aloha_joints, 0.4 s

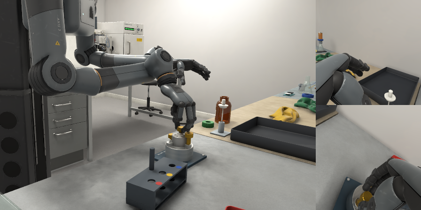R joints 3 19 -44 106 -22 -100 96, 453 -161 96, 0 0 -100, 60 -80 1, 21, tips 17 28 124, 25 65 124, 6 66 124, -14 43 57. L joints -12 34 -24 117 -1 -21 75, 541 153 216, 43 -64 -64, -90 -29 -32, 96, tips 17 13 122, 29 -106 123, 6 -107 125, -18 -107 121. Torso joints 772. Base. Camera 342 -971 337, 4 98 -21, 100 -3 4
[-0.201, 0.590, -0.427, 2.045, -0.024, -0.371, 1.316, 1.00, 0.017, 0.013, 0.122, 0.029, -0.106, 0.123, 0.006, -0.107, 0.125, -0.018, -0.107, 0.121, 0.044, 0.335, -0.772, 1.852, -0.380, -1.741, 1.677, 0.22, 0.017, 0.028, 0.124, 0.025, 0.065, 0.124, 0.006, 0.066, 0.124, -0.014, 0.043, 0.057, 0.772, 0.000, 0.000, 0.000]

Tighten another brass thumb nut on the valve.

[-0.201, 0.588, -0.427, 2.042, -0.026, -0.369, 1.315, 1.00, 0.017, 0.013, 0.122, 0.029, -0.106, 0.124, 0.006, -0.107, 0.125, -0.018, -0.107, 0.121, 0.012, 0.780, -0.835, 2.084, -0.076, -1.144, 1.129, 0.26, 0.016, 0.026, 0.124, 0.025, 0.067, 0.124, 0.006, 0.067, 0.124, -0.013, 0.043, 0.056, 0.773, 0.000, 0.000, 0.000]
